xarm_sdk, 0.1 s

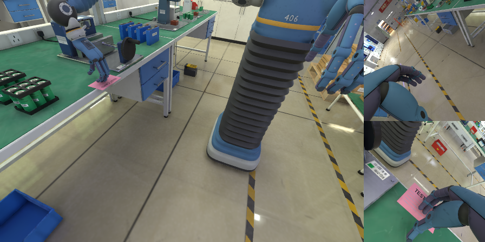R 646 -754 824, 0 -22 -98, 0 98 -22, 52, tips 15 10 144, 23 77 143, 6 77 144, -10 74 137. L 777 -35 1068, 0 0 -100, -100 0 0, 116, tips 15 27 139, 23 -111 142, 6 -111 142, -10 -112 137. Camera 1154 -184 1181, -72 -21 -67, -35 93 8
right.set_servo_cartesian([646.1, -754.2, 823.6, -167.4, 0.2, -179.8])
right.set_gripper_position(378)
right.move_thumb(15.3, 10.3, 144.0)
right.move_index(22.8, 77.0, 143.1)
right.move_middle(6.1, 76.9, 143.7)
right.move_ring(-10.4, 73.5, 137.5)
left.set_servo_cartesian([776.5, -35.3, 1068.0, 179.9, 0.1, -89.9])
left.set_gripper_position(850)
left.move_thumb(15.2, 26.8, 138.8)
left.move_index(23.0, -110.9, 142.2)
left.move_middle(6.0, -110.9, 142.1)
left.move_ring(-10.5, -111.6, 137.4)

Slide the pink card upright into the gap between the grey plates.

right.set_servo_cartesian([647.8, -748.4, 831.0, -164.8, 0.2, -179.8])
right.set_gripper_position(420)
right.move_thumb(15.3, 9.7, 143.9)
right.move_index(24.8, 86.0, 145.1)
right.move_middle(6.3, 78.5, 144.7)
right.move_ring(-10.4, 73.4, 137.4)
left.set_servo_cartesian([777.5, -36.8, 1067.5, 179.8, 0.2, -89.9])
